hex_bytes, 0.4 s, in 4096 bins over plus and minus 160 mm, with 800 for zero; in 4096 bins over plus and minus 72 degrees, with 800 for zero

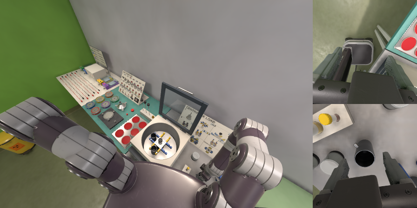R 324 865 134, 0 100 -1, 79 0 62, 75. L -425 674 202, -1 100 0, 43 0 90, 94. Base. Camera 1741, 0 73 68, 100 0 0

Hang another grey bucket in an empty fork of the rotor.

7EA7F38E0800800800340800800800800800800000800800800
